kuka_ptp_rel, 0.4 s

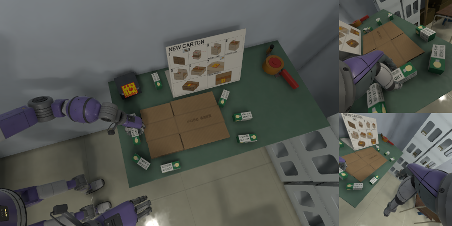R joints 97 46 -46 123 62 -108 59, 472 -163 360, 0 0 -100, 100 0 0, 96, tips 15 -12 123, 21 106 124, 4 106 125, -13 107 122. L joints 61 34 -44 86 48 -67 24, 556 147 47, -19 -16 -97, -96 21 16, 32, tips 16 -22 124, 21 -69 125, 4 -69 125, -13 -67 122. Torso joints 465. Base. Camera 616 -147 987, 15 32 -94, 91 -41 0

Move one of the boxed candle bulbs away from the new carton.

L: PTP_REL {A1 0.05, A2 0.06, A3 0.04, A4 0.21, A5 0.02, A6 -0.17, A7 0.11}
L: GRIP(17.2)
L: SET_thumb({thumb_x -1.0, thumb_y 0.0, thumb_z 0.1})
